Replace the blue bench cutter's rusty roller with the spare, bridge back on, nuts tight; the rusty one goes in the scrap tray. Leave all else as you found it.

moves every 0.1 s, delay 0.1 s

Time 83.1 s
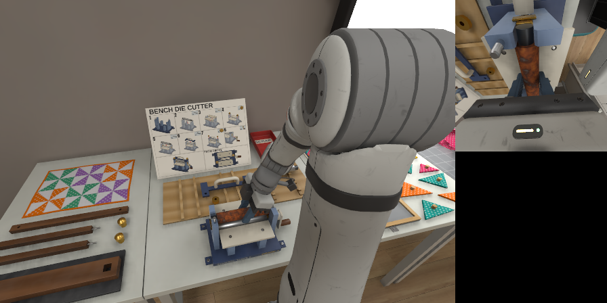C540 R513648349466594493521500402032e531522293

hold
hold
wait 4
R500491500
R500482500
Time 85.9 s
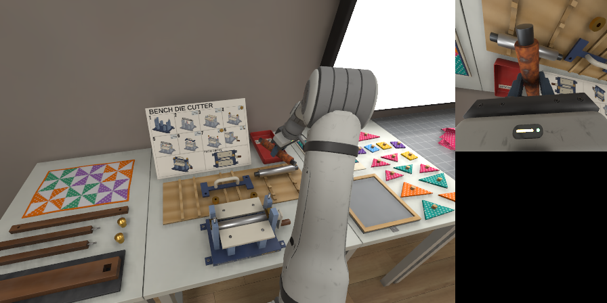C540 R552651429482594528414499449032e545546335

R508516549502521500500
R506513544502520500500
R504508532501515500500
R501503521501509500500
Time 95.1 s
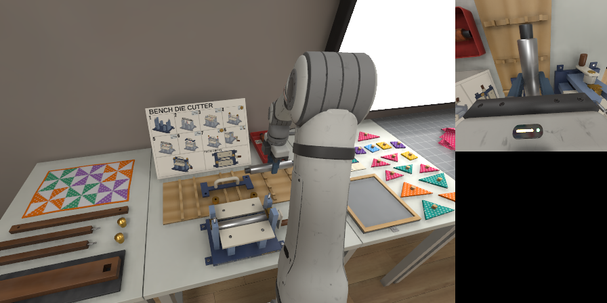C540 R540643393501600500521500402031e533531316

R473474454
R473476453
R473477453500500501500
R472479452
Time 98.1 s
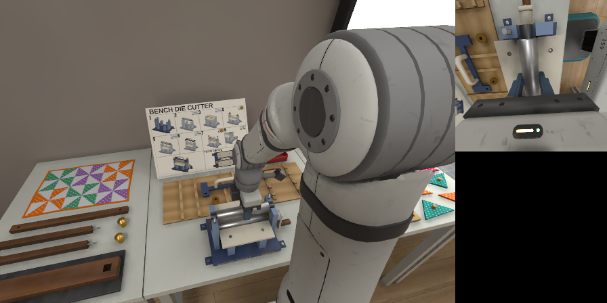C540 R514646349500600500521500402031e527520285

R500502500
R500502499
R500502500
R500501500
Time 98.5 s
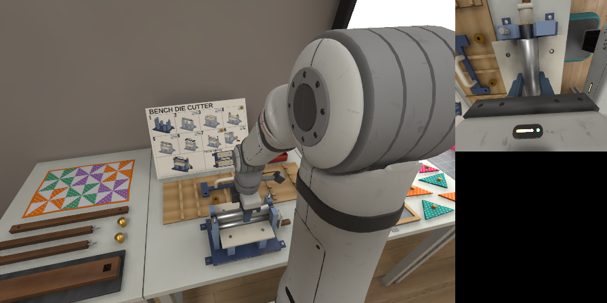C540 R514648349500600500521500402031e526521288

hold
hold
R500497500
hold
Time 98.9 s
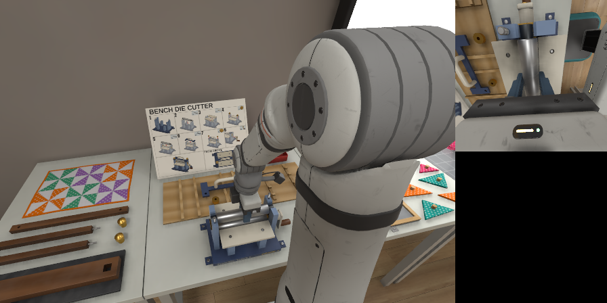C540 R514648349500600500521500402031e526521288

hold
hold
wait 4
R500500500500500500511
hold
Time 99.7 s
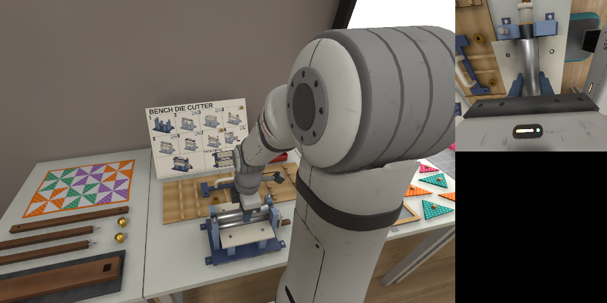C540 R514648349500600500521500402031e526521288

hold
hold
hold
hold
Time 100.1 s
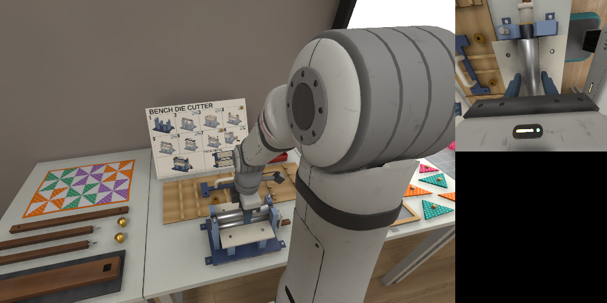C540 R514648349500600500521500402042e526521288

R500498499
R500493499
R500487500500500500494
R500479502
R498474507
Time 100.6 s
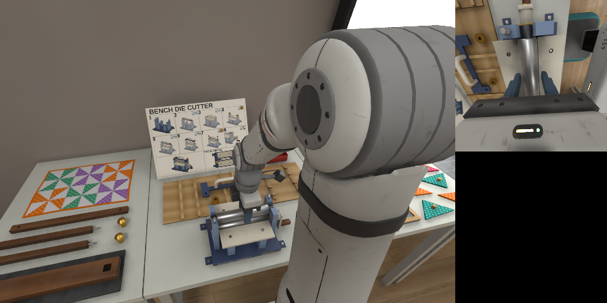C540 R514645349500600500521500402037e527520284

R494475524
R490482541
R487493556
R486500562
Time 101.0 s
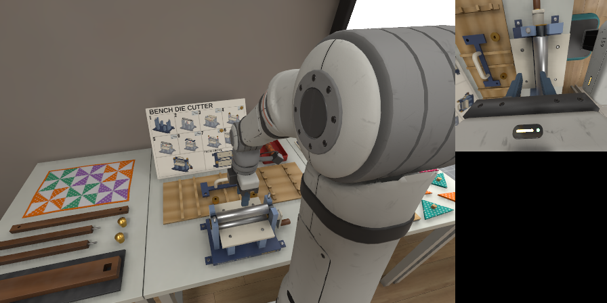C540 R511636361500600500521500402036e525521292

R485506565
R485511564
R486517560
R488522552
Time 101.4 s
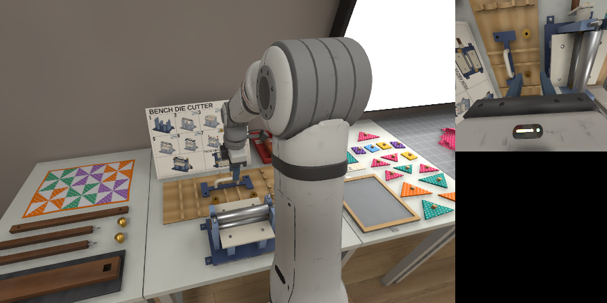C540 R506638385500600499521499402036e522528309

R492527535
R496528518
R498523506
R499517501
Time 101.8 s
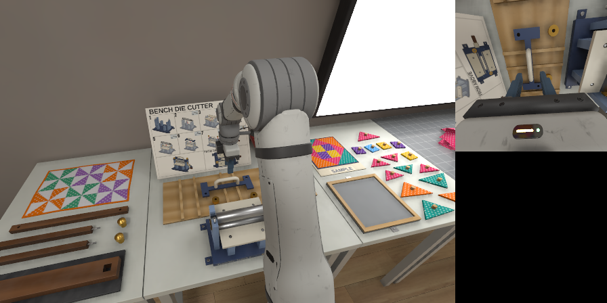C540 R503649401500600499521499402036e518538327

R500509499
hold
hold
hold
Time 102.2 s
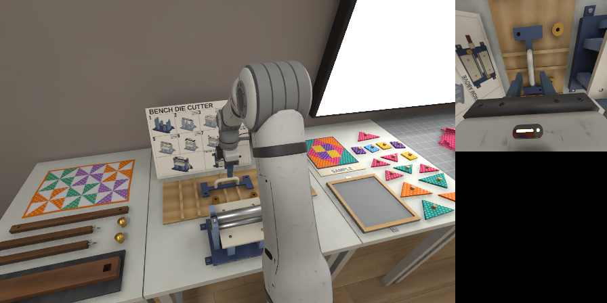C540 R502653401500600500521500402036e517539328

hold
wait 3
R500509500500500500491
R500518500
R500525500
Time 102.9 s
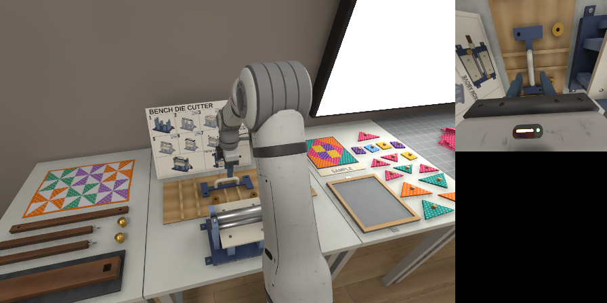C540 R502655401500600500521500402034e517540330

R500525499
R500523499
R500517500
R500509500
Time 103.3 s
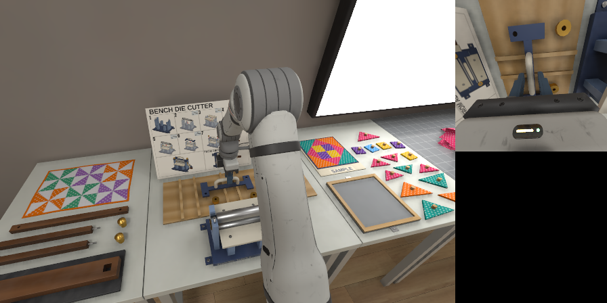C540 R503664401500600500521500402027e516543333

hold
hold
R500500500500499500473
hold
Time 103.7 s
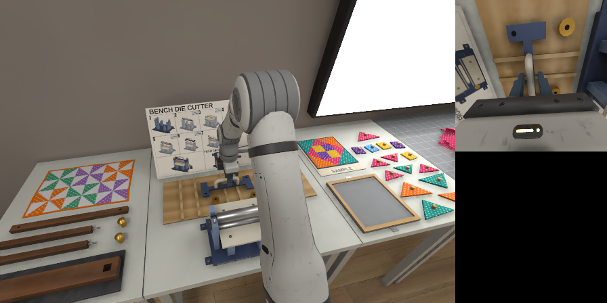C540 R502667401500600500522500402027e516544334

hold
hold
hold
hold
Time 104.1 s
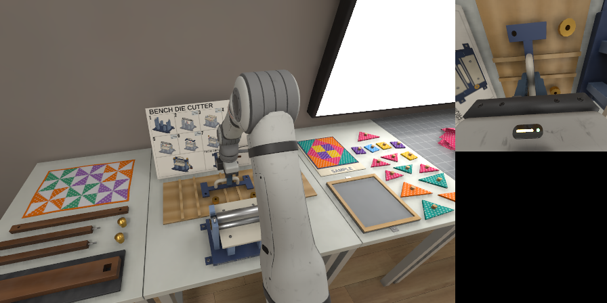C540 R502667401500600500522500403013e516544334

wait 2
R500492500
R500483500
R501471498
R502463493
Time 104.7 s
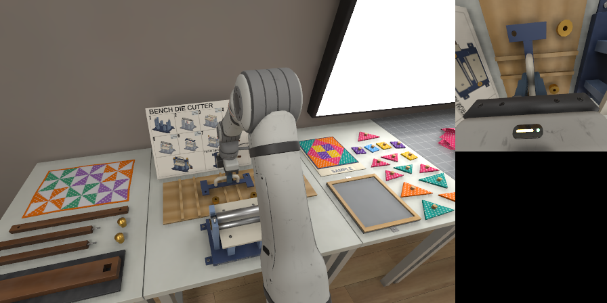C540 R503662401500600500522500403013e516543333

R504454483
R507450472
R509451462500501500500
R511456456
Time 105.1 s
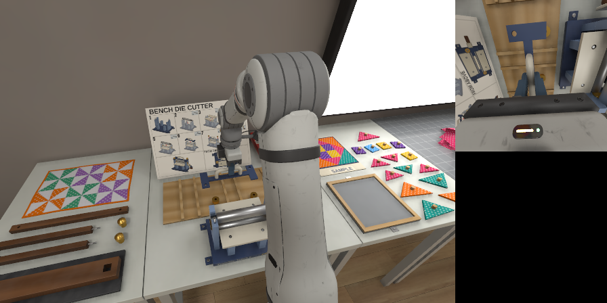C540 R505641390500600500522500402013e520530315

R512462451
R512465448
R513468446
R513471446
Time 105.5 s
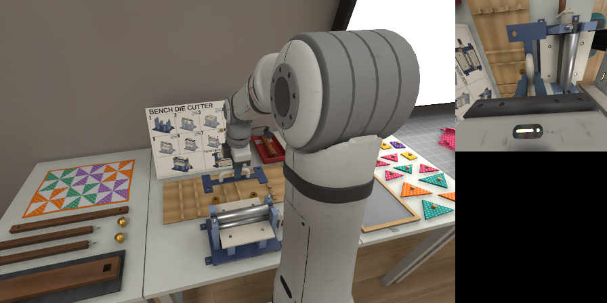C540 R510626369500600501521501402013e526521290

R513478449
R511486455
R508500468
R504512482
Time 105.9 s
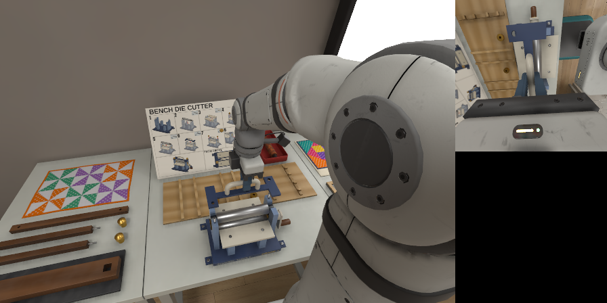C540 R514620352500600500521500402013e529519273

R502517493
R501514498
R500507499
R500502500
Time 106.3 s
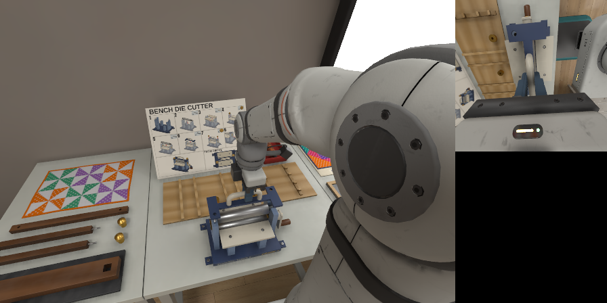C540 R515627349500600500521500402013e530519271

hold
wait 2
R499500500
R499501501
R499503501
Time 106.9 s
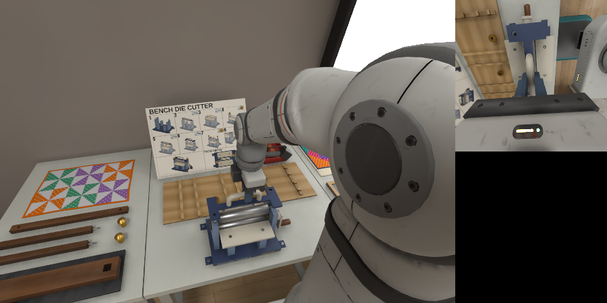C540 R515627349500600500521500402013e530519272

R500504501
R500504500
R500504499
R500505499
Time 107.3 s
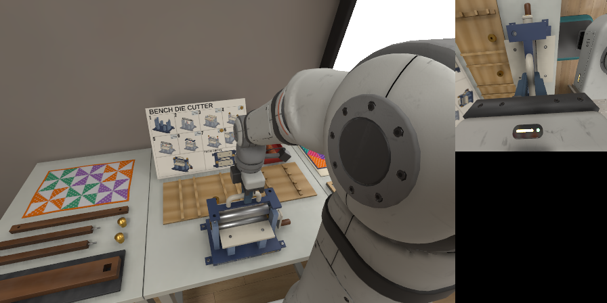C540 R515629349500600500521500402013e529519273

R500505500500501500500
R500504500
R500504500
R500504500
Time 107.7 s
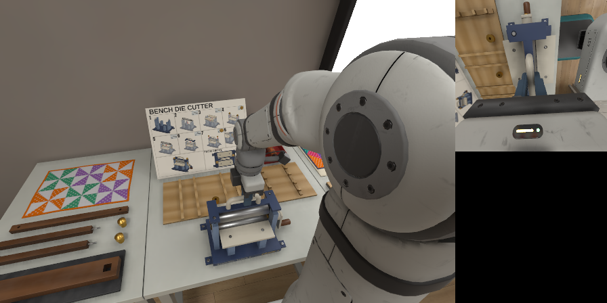C540 R515631349500600500521500402013e529519274

R500505500
R500504500
R500504500
R500505500
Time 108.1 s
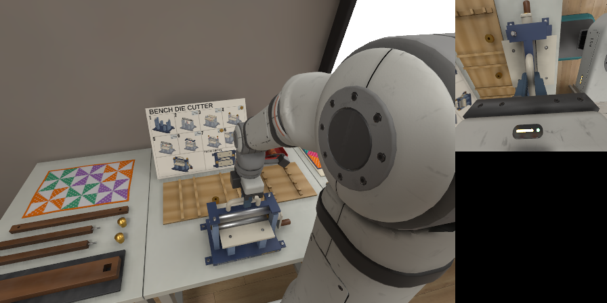C540 R515633349500600500521500402013e529519276

R500505500
R500503500
hold
hold
R500499500
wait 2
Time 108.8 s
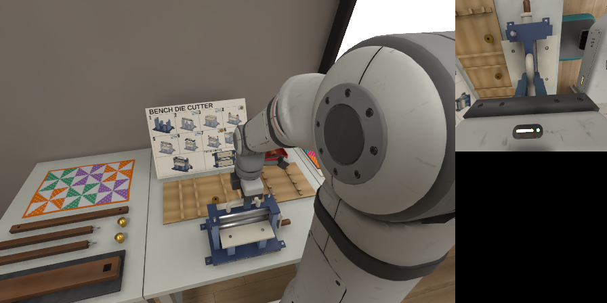C540 R515634349500600500521500402013e529519277

hold
R500500500500500500511
hold
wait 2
R500498500
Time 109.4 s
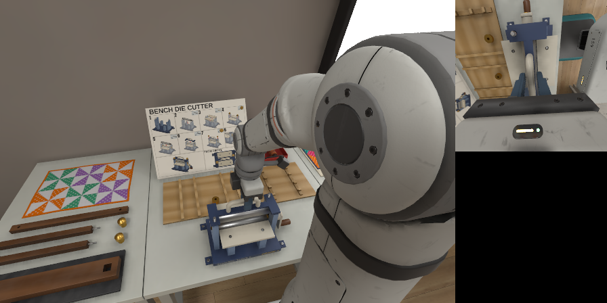C540 R515634349500600500521500402024e528519277

R500492500
R500485499500500500521
R500478499
R498475503500499500500
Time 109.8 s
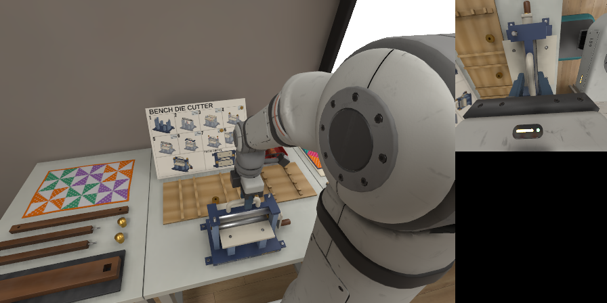C540 R515631349500600500521500402033e529519275

R493478509500498500500
R486488518500496500500
R479505529500495500500
R473520537500494500500
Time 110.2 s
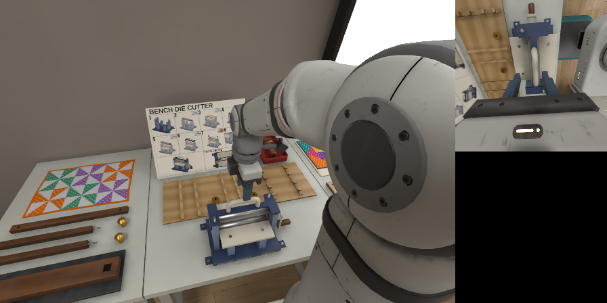C539 R511623354500600500525500403045e528519278

R471531540500493500500
R471537538500493501500
R472540537501493501500
R474542535501493500500
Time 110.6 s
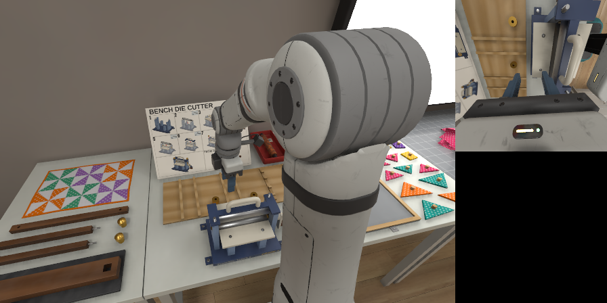C540 R499636370500600499534499406045e520525301

R477543530501494500500
R483542523501496501500
R491535513501498501500
R496527505
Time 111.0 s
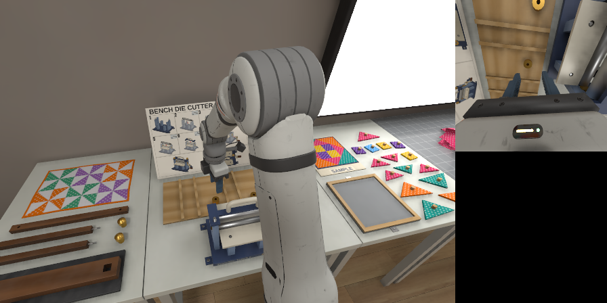C540 R491654382500600500541500409045e513533318

R499519501
R500513500500500500500
R501506500
R500502500
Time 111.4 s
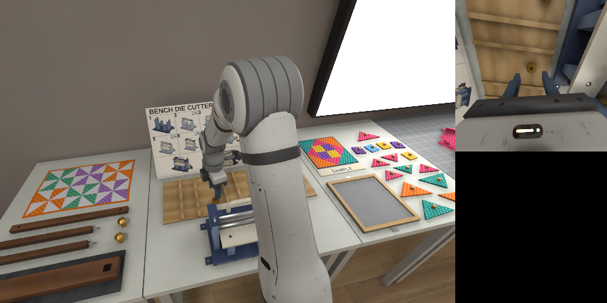C540 R490661382500600500541500409045e511536321

hold
hold
hold
R501507500500500500495
R501515500
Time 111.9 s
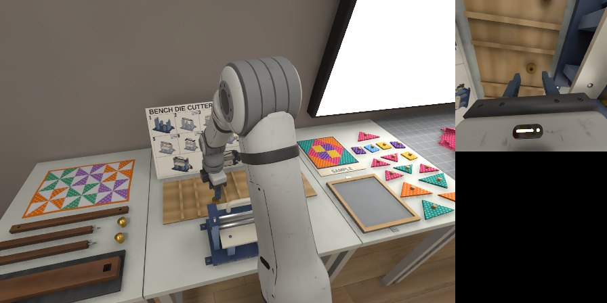C540 R490662382500600500541500409045e511536322

R501522500
R500524500
R500521499
R500516500
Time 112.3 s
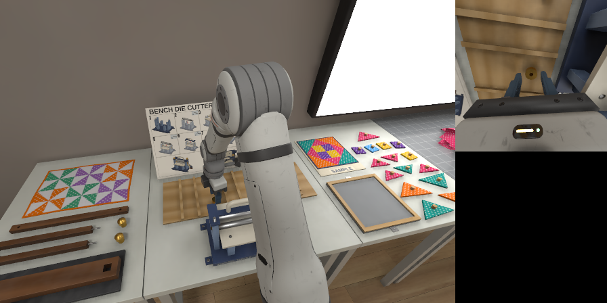C540 R490669382500600500541500409040e510539326

R500508500
R500503500
hold
R500500500500500500460
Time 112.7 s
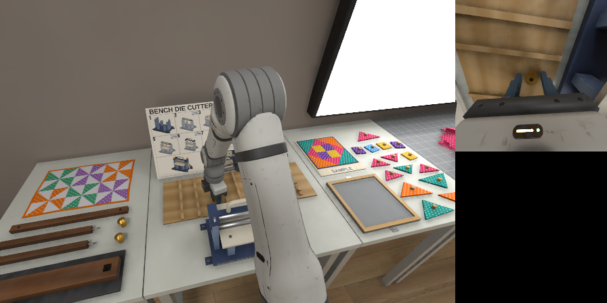C540 R490674382500600500541500409040e509542329

hold
hold
hold
hold
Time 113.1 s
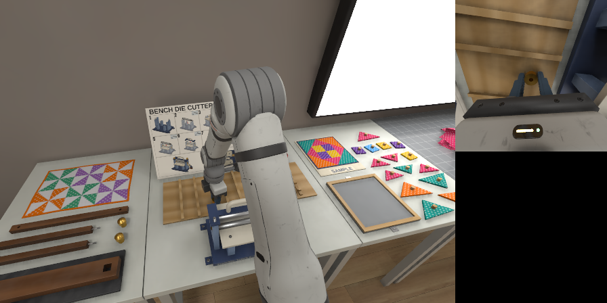C540 R490674382500600500541500409026e509542329

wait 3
R500491499
R500481499500498500500
R500465495500492500500
R501453491500485500500
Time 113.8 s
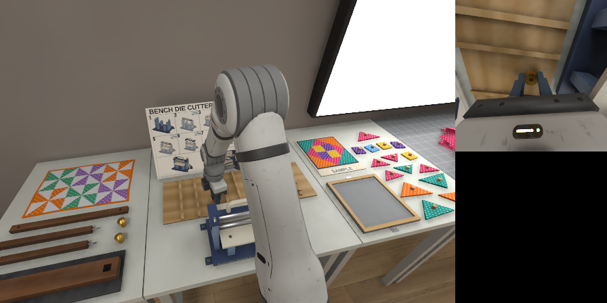C540 R490669382500600500543500410026e510538324

R502445481500475500500
R502444472500466500500
R502448462500461500500
R502454455500460499500
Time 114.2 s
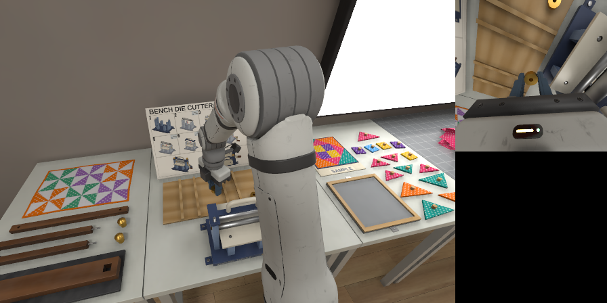C540 R491649375500600500570501428026e515529310

R503459450500459499500
R503464448500459500500
R503471448499461500500
R503479451499464500500
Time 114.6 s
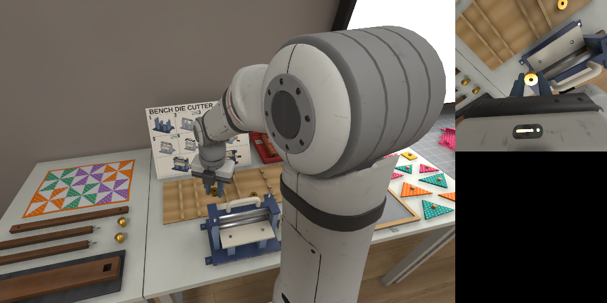C540 R492630353500600501599501486026e525519279

R502493462499472500500
R501506475499481500500
R500514489499491500500
R499515497500497500500
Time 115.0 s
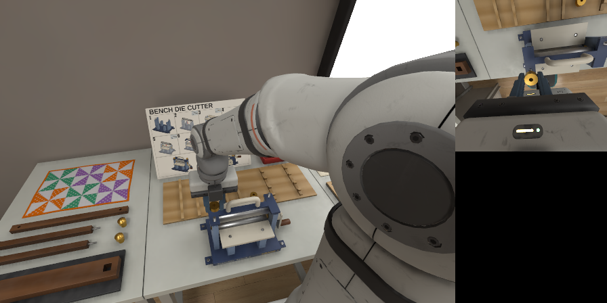C540 R493629338500600500597500522026e529519271

R500510499
hold
hold
hold
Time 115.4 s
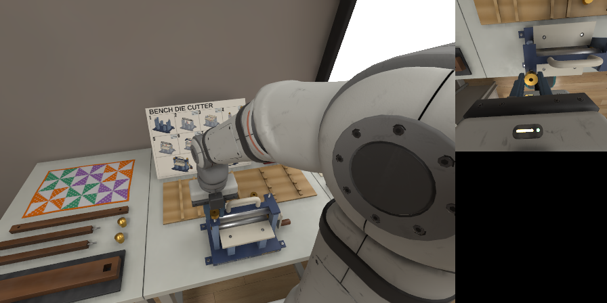C540 R493632338499600500597500523026e529519272

R500500501
R500502501
R499503501
R499504501
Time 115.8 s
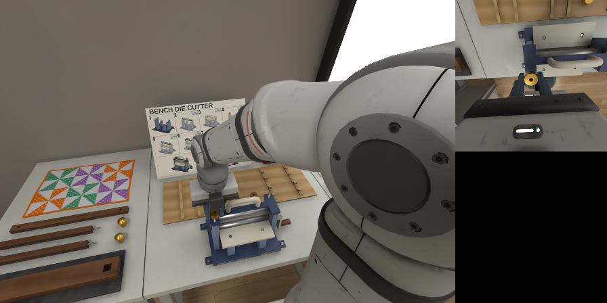C540 R493633338499600500597500523026e528519272

R500505500
R500505500
R500505500
R500505500
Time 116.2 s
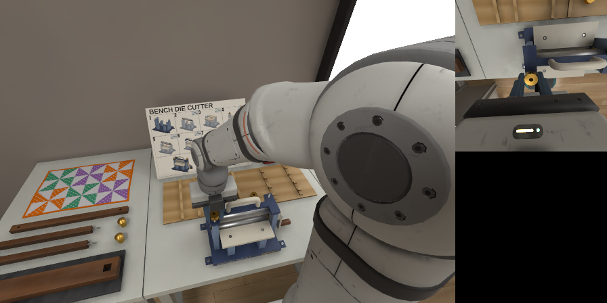C540 R492634338500600500597500523026e528519274

R500505500
R500504500
R500504501
hold
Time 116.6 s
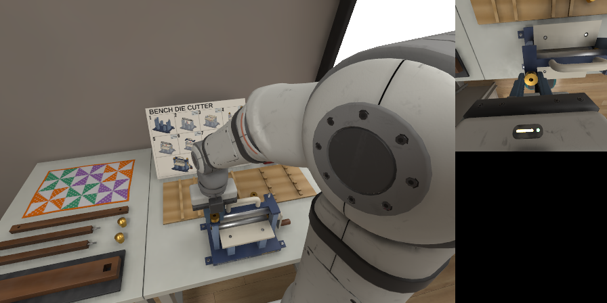C540 R492637338500600500597500523026e527519275

R500501501
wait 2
R500501501500515500500
R500501501500531500500
R500501501500546500500
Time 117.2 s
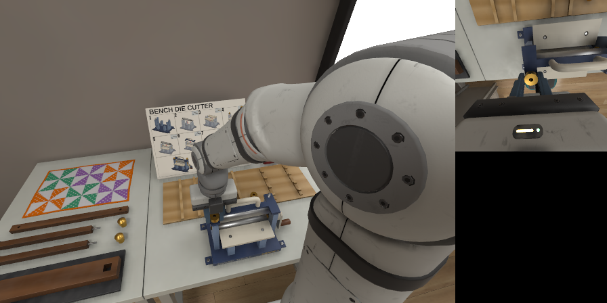C540 R492637338500600500600500509026e527519275

R500501501500555500500
R500501501500560500500
R500501501500561500500
R500501501500561501500
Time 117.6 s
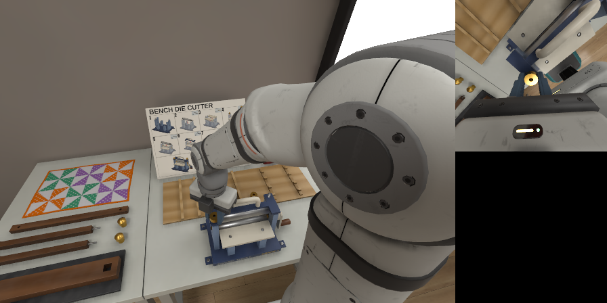C540 R492637338500600500584500446026e527519275

R500501501500561501500
R500501501500561501500
R500501501500561501500
R500501500500561501500
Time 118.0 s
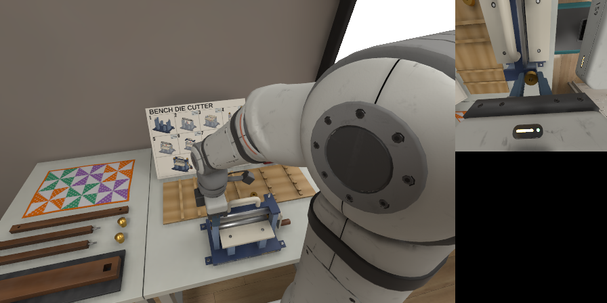C540 R492637338500600500502500400026e527519275

R500501500500561501500
R500501500499561501500
R500501500499561501500
R500501500499562500500
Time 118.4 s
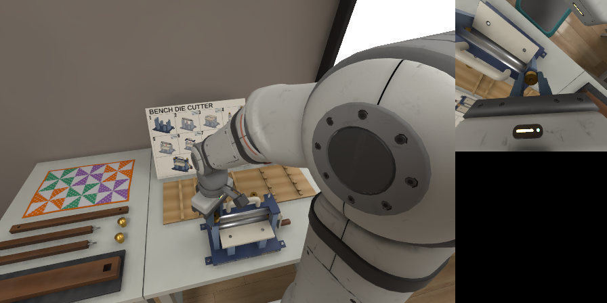C540 R492637338500600500425500434026e527519275

R500501500500562500500
R500501500500561501500
R500501500500561501500
R500501500500561501500
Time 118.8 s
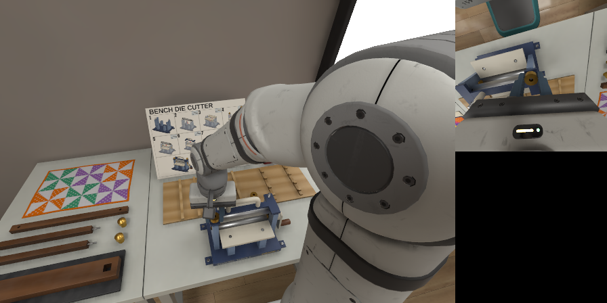C540 R492637338500600500400500505026e527519275

R500501500500561501500
R500501500500561501500
R500501500500561501500
R499501500500561501500
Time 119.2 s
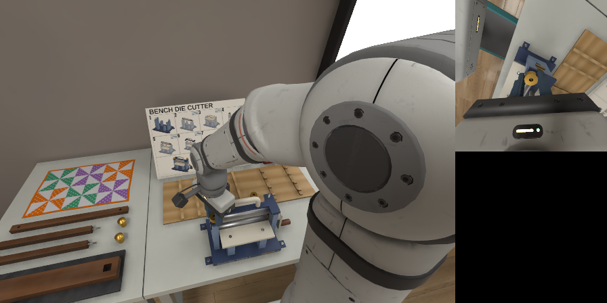C540 R492637338501600500439500579026e527519275

R499501501500561501500
R499501501500561501500
R500501501500560501500
R500501501501552501500
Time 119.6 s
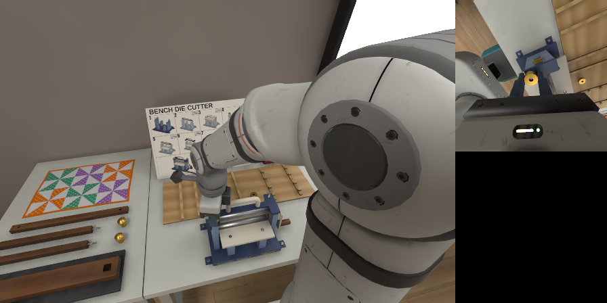C540 R492637338501600500521500598026e526519276

R500501501501538501510
R500501501500509500509
R500501501500479500500
R500501500500456500500
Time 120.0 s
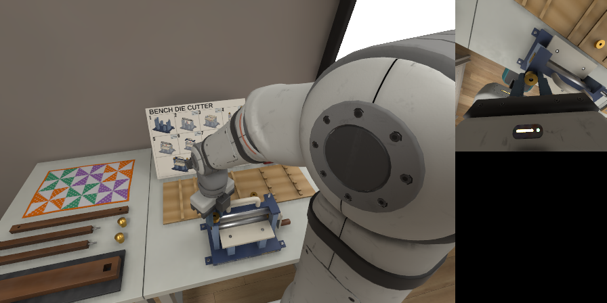C540 R492637338500600500562500579032e526519276

R500500499500444500500
R500499499500439500500
R500499500501437500500
R500500500501437500500
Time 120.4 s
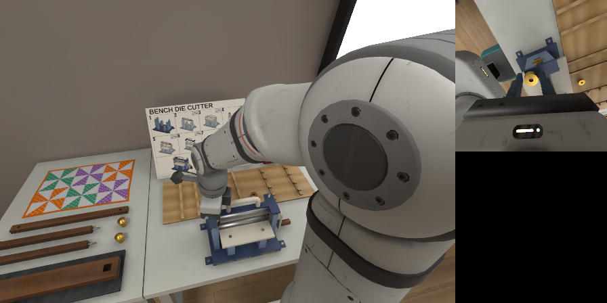C540 R492637338500600500498500600035e526519276

R500500500500438499500
R500500501500438499500
R500500501500438500500
R500500500500438500500
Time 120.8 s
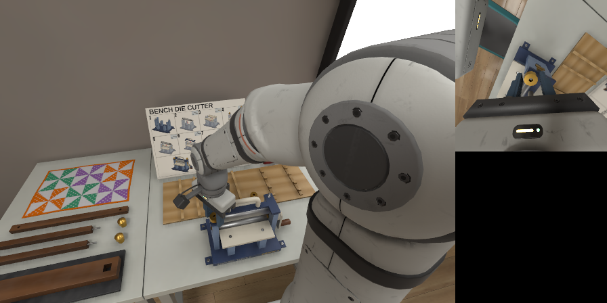C540 R492637338500600500420500560035e527519275

R500500499500438499500
R500500500500437499500
R500500500500437500500
R500500500500438500500
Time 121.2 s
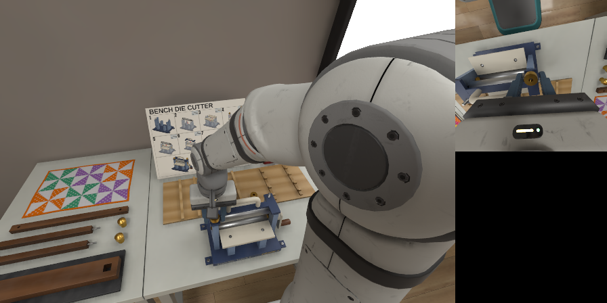C540 R492637338500600500403500475035e526519276

R500500500501438500500
R500499500501438500500
R501499500500438499500
R500500500500438499500
